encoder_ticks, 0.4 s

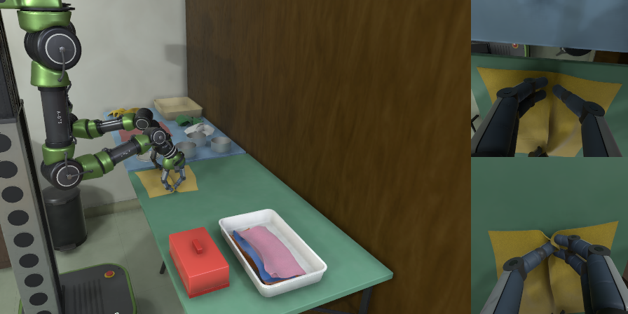R joints -21 -11 113 -14 -65 -157, 436 -111 816, -2 1 -100, -100 1 2, 0, tips 0 0 143, 12 15 144, -12 12 146. L joints -25 -10 113 -16 -67 -154, 434 90 825, -1 0 -100, 100 0 -1, 7, tips 0 13 146, 12 -11 147, -12 -12 147. Torso joints 643. Base. Camera 121 -1390 1523, 38 83 -40, 91 -40 3
1812,1922,3329,1884,1308,264,0,0,0,143,12,15,144,-12,12,146,1769,1935,3334,1861,1282,293,7,0,13,146,12,-11,147,-12,-12,147,643,0,0,2048

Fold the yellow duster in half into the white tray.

1812,1922,3328,1884,1310,264,0,0,16,133,12,11,141,-12,-6,139,1761,1933,3339,1857,1277,299,48,0,33,146,12,-32,147,-12,-33,147,643,0,0,2048
